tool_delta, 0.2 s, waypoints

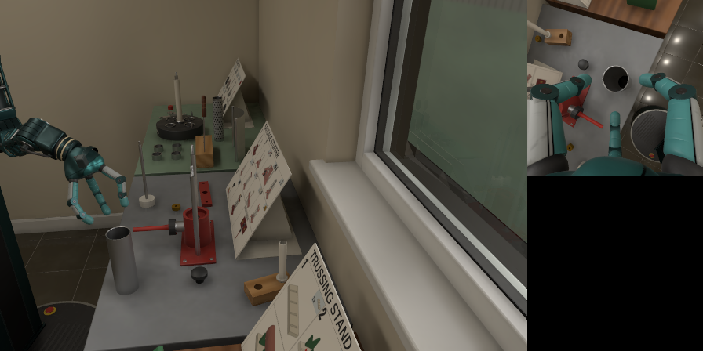R -374 542 889, 43 85 -31, -90 44 -4, 81, tips 0 -48 152, 42 24 153, -42 24 153. Base. Camera 766, 0 45 89, 100 -1 0

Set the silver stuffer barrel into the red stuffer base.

R503495524495494500493t500504500i494497499m506497499 B500500500
